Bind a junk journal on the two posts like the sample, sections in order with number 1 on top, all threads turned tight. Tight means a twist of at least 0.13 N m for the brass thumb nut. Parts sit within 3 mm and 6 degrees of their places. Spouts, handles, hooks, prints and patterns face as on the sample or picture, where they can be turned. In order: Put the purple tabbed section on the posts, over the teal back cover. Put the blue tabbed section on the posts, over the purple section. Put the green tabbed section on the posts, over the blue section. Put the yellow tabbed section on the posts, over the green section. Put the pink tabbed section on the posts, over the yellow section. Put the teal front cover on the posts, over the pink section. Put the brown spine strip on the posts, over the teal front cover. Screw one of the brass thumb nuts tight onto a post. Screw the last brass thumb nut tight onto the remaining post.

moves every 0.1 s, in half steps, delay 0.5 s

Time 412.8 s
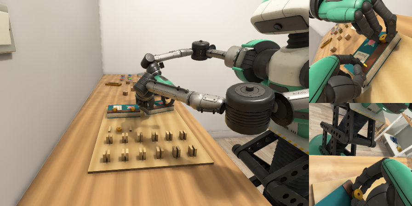C519 R518571459504600496582495443012t514531624i524558625m506560625r490543556l478542550e563512514 L494576438499597525505525403000t533422595i530396623m505460564r490463558l478462554e555535347

R507500480498518499500 L508502493i500500501
R505502486498512499500 L506504495i500497499
hold
R501498498500502500500 Li500498499
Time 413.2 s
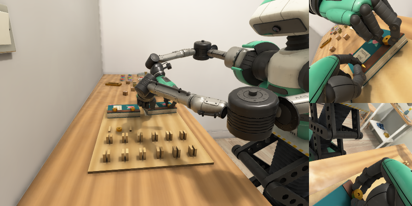C519 R520571453503600495568494427012t514531624i524558625m506559625r490543556l478542550e566512516 L496576436499597525505525403000t533422595i529394622m505460564r490463558l478462554e555537343

hold
Li501499500
Li501499500
L500502500
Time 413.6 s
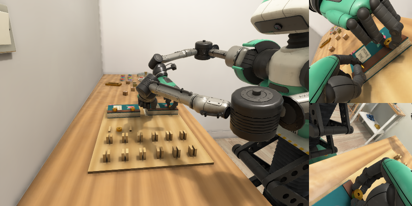C519 R521571449502600494559494419012t515531624i524558625m506559625r490543556l478542550e568511518 L497576435499597525505525403000t533422595i528392622m505460564r490463558l478462554e556536342

L500506500
L500510500
L502512501
L502514501
Li499502501
Rt503519494 Li499503501
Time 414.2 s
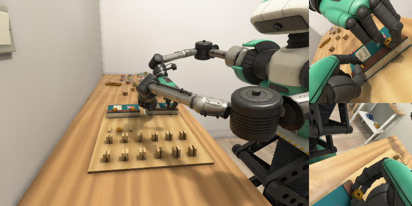C519 R521571449503600494559494419012t515531624i524558625m506559625r490543556l478542550e568511518 L497577435499597524505524403000t533422595i529389621m505460564r490463558l478462554e556536342

Rt503522492i498489496m500490495 L502510501
Rt504524491i497488495m500489494 Li499504502
R500498500500504500500t504525490i497487495 Li499505502
R500498500500516500500 Li499506502
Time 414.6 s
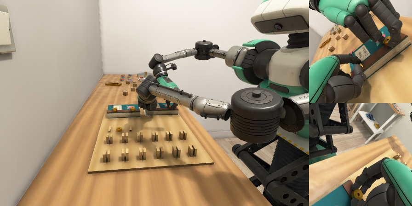C519 R521571449502600494559494419012t515531624i524558625m506559625r490543556l478542550e568511518 L497578434499597526505526403000t533422595i530387620m505460564r490463558l478462554e556537342

R500498500500528500500 Li499506502
R500498500499536502500t504518494i498491497m499492496 Li499506502
R500498500497538500500t505520493i498490496m499490495 Li499506503
R500498500498538499500t507523493m499488495 Li499507503
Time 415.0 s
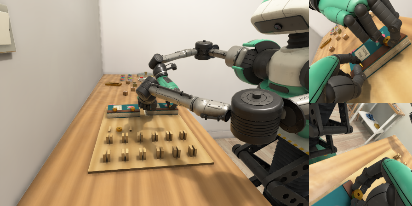C519 R521571449502600494558494419012t515531624i524558625m506559625r490543556l478542550e568511518 L497578434499596526505526404000t533422595i529387620m505460564r490463558l478462554e556537341

R500500500500534500500t508525491i497489495m499486494 Li500507503
R500500500500522500500t509525491
Rt510525491m499486493 Li500507503
Rt507525491 Li500508502
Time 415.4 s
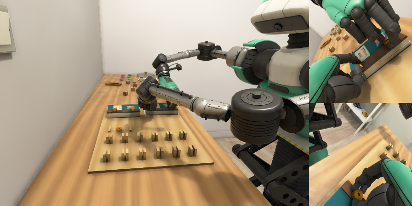C519 R521571449501600494540494408012t512531624i524557625m506560625r490543556l478542550e573513522 L497578435499596526505526404000t533422595i529388620m505460564r490463558l478462554e556537341

Li500507502
Rt504519494i499493498m500489495 Li500508502
Rt501506498i500498499m500496498
Rt500499500i500501500m500501500 Li500508503
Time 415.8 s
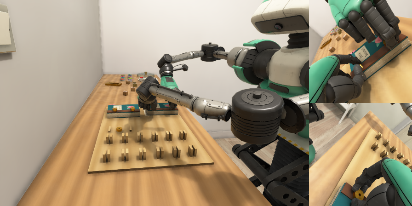C519 R522571449500600493521493402011t514532624i523555624m506561626r490543556l478542550e579514525 L497577435499596527505527404000t533422595i529389621m505460564r490463558l478462554e556537341

Rt500499500
Rt500498500i499502500m500501500
Rt500498500i499502500m500502500
R497500500t501495500i500507500m500505500r500499501l500499501 Li500509503
Rt501494500i500511500m500506500r500499502l501497503
R499500502t501497500i500510500r500498506l500499504 Li499509503
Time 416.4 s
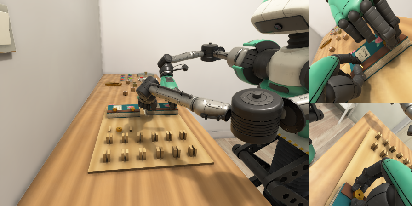C519 R522571449500600493521493402014t514530624i524557625m506562626r490543556l478542550e579514525 L497578435499596526505527404000t533422595i529389621m505460564r490463558l478462554e556537341

Ri500505501r500499504l500499503
Rl501500505
Ri500499500r500500502l501499504 Li499510504
Rl501500504
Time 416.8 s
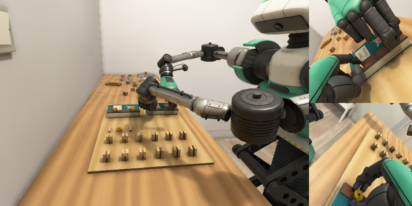C519 R522571449500600493521493402020t514527624i523561625m506565626r490543556l478542551e579514525 L497578435499596527505527404000t533422595i529389621m505460564r490463558l478462554e556537341

Rr500500502l500500502
Rr500500502 Li499509503
Rr500500502 Li500508503
Rr500500502
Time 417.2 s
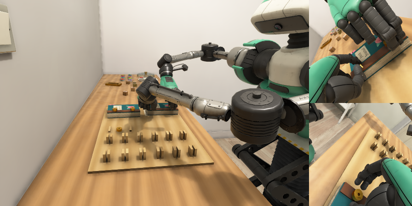C519 R521571449500600493521493402030t515524624i523570626m506569626r490541561l478539556e579514525 L497577435499596527505527404000t533422595i529389621m505460564r490463558l478462554e556537341

Li499509503
Rr500499501
Li499509502
R497500500
hold
R499500502
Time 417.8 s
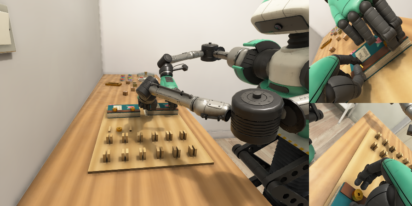C519 R521571449500600493521493402030t515524624i523569625m506569626r490541566l479539559e579514525 L497577435499596527505527404000t533422595i529390622m505460564r490463558l478462554e556537341

hold
Li500509503
R500500500500494500500
R498500499502480501500
R498500499502470501500
R498502499503468500500e471488483
R500500500503470500500 Li499510503
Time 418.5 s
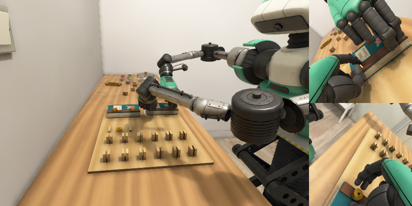C519 R521571449500600493521493402030t515524624i523569625m506569626r490540566l479539559e579514525 L497577435499596527505527404000t533422595i529390621m505460564r490463558l478462554e556537341

R500498500502470501500
R498498499500476500500 Li499510504
R500502500501488498500
hold
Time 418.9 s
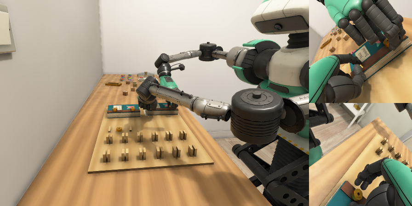C519 R521571449500600494536494407030t515524624i523569625m506569626r490540566l479539559e576514523 L497577435499596527505527404000t533422595i529390621m505460564r490463558l478462554e556537341

R499500502500500500500
hold
Rt500505500i500496500m500494499
R499502502 Li499509503
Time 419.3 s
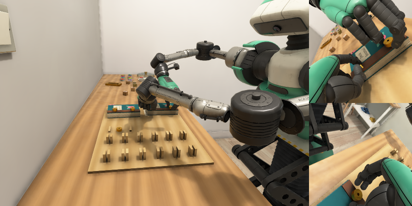C519 R521571449501600495553495415030t515524624i523569625m506569626r490540566l479539559e570512520 L497577435499596527505527404000t533422595i529390621m505460564r490463558l478462554e555538341

Rt500505500i500496500m500494500
Rt500504500i500496500m500495500
R499500502t500504500i500496500m500495500
Rt500499500i500496500m500499500 Li499509502
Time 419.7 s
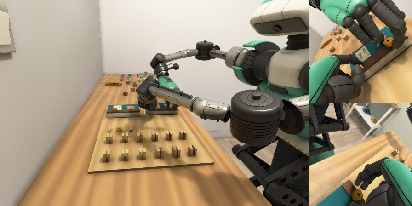C519 R521571449501600496553496416029t515524624i523569625m506569626r490540566l479539559e570512520 L497577435499596527505527404000t533422595i529390622m505460564r490463558l478462554e555538341

Ri500495500m500500499
Ri500495500m500500499
Rt500502500i500499500m500498500
Rt501517495i499493497m500491497r500500499l500500499 Li499510503
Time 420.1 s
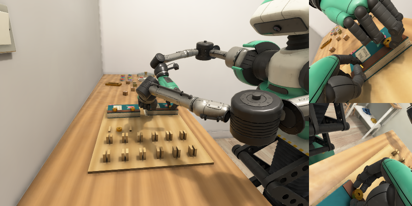C519 R521571449501600496553496416017t515530625i523563625m506562626r490540566l479539559e570512520 L497577435499596527505527404000t533422595i529390622m505460564r490463558l478462554e555538341

Rt503531488i497487494m499484493r500500497l501500497
Ri497487494
Ri498486494m499484492r500500497l501501497 Li499510504
Rt502529487i498485494m499483491r500500497 Li500511504
